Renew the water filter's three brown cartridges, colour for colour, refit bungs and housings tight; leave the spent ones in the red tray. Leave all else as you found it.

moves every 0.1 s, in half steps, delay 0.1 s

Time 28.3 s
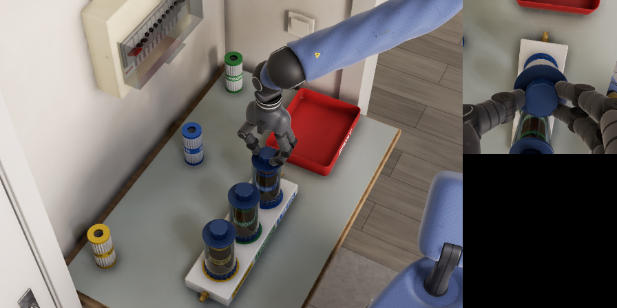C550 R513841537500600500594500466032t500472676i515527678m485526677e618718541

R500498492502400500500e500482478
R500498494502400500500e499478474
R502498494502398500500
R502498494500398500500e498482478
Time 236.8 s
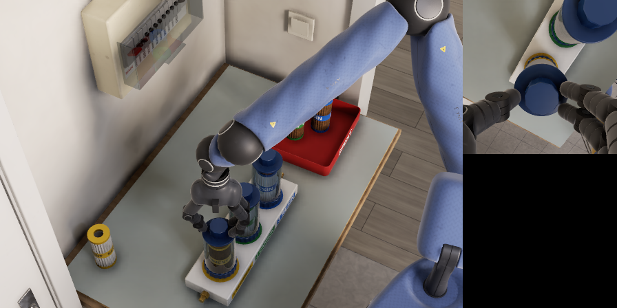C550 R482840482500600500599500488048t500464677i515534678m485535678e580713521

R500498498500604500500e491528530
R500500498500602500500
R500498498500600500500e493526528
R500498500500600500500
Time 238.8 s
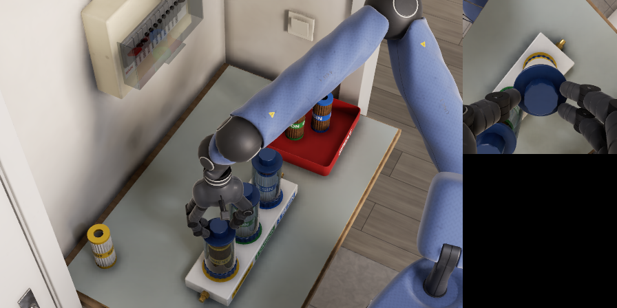C550 R483840483500600500401500486048t500464677i515534678m485535678e574732540

hold
Rt500506500i500491500m500494500e504490494
Ri500490500e506484488
Ri500495500m500494500
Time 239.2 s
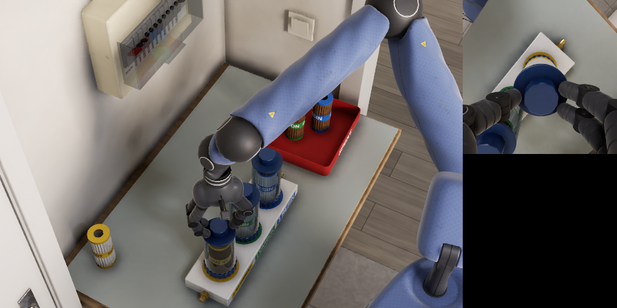C550 R483841483500600500401500486042t500467677i515531678m485532678e575731540

Rt500506500i500501500m500494500
R502500498t500506498i500495498m500496498
R500500498500492500500t500517494i500485495m500488496
R498498498500458500500t500520492i500480494m500485495e504490492
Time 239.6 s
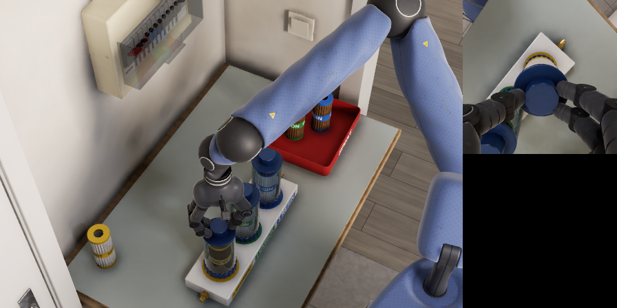C550 R484841483500600500401500486035t500471677i515529678m485528678e575730539

R498498498502422500500
R498496498502404500500t500522492i500479494m500483495
R498496498502400498500t500525490i500478493m500482494e508476480
R496496498500400498500t500527489i500476492m500480493
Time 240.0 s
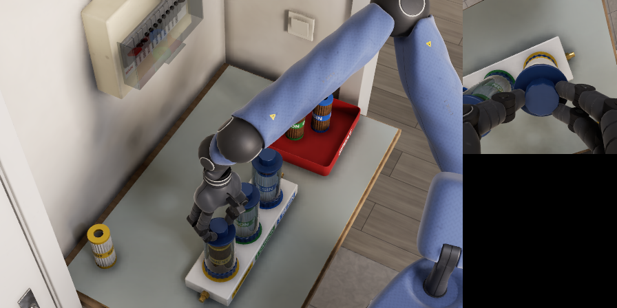C550 R483841484500600500423500436032t500472676i515528678m485526677e576727536

R498496496500400498500e507474474
R498496496502398500500t500526489
R498496496502398500500t500525490i500477493m500481494e507472472
R498496496502400500500
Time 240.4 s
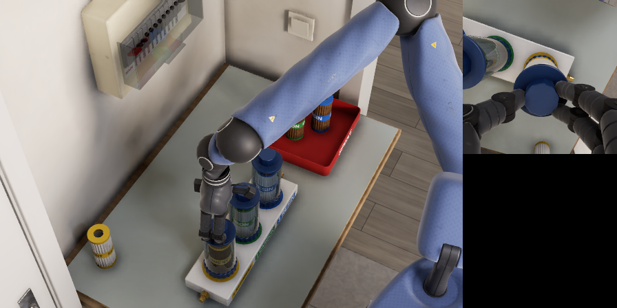C550 R483841483500600500486500401032t500472676i515527678m485526677e578721531

R498496496502400500500e505474472
R498496496502398500500i500478493m500483494
R498498494502398500500e505474468
R498496494502396500500
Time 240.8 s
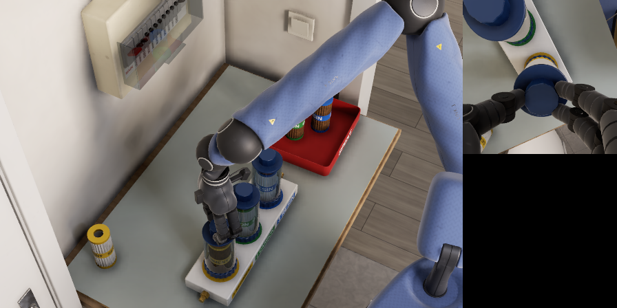C550 R482841483500600500556500417032t500472676i515527678m485526677e579716525

R500496494502394500500t500524491i500479493e507474466
R500496494502394500500
R500496494502396500500e509474464
R500498496500394500500
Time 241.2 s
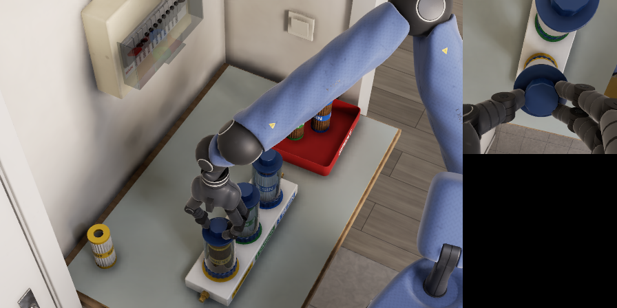C550 R482841483500600500598500478032t500472676i515527678m485526677e580710518

R500498494500394500500e509474464
R502498496500394500500
R502498496502394500500
R502498496500394500500e507478464
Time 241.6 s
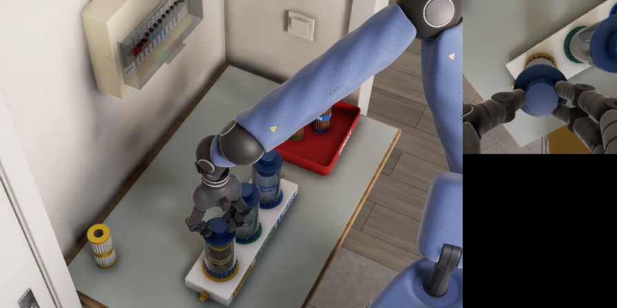C550 R483840482501600500585499552032t500472676i515527678m485526677e582705509

R502498496500396500500
R502498496500396500500
R502498498500394500500e505480460
R502498498500394500500
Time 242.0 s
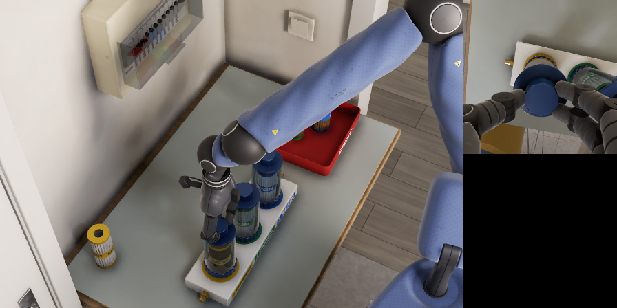C550 R483840482500600500526500597032t500472676i515528678m485526677e583700501

R500496498502410500500
R500492498502450500500e504498492
R500490498500484500500e504504512
Rt500523491m500485495e502506516
